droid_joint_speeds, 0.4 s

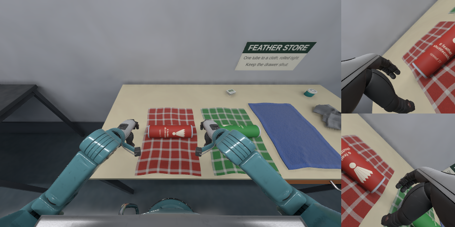R joints 18 28 -38 139 -3 -96 46, 405 -153 916, 15 -1 -99, 99 -1 15, 69, tips 15 5 125, 21 88 125, 4 89 125. L joints 14 28 -32 140 -1 -94 41, 406 166 916, 15 0 -99, -99 1 -15, 69, tips 15 -6 124, 21 -91 126, 4 -89 125. Torso joints 319. Base. Head 0 49. Camera 142 0 1372, 66 0 -75, 0 -100 0

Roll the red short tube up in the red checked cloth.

[-0.21, -0.19, -0.37, -0.02, -0.38, -0.07, 0.11, 0.44, 0.000, 0.018, 0.000, 0.000, -0.022, 0.000, 0.000, -0.019, 0.000, -0.25, -0.15, -0.36, 0.02, -0.43, -0.07, 0.13, 0.45, 0.000, -0.005, 0.000, 0.000, 0.024, 0.000, 0.000, 0.018, 0.000, 0.000, 0.000, 0.001, 0.000, 0.00, 0.00]
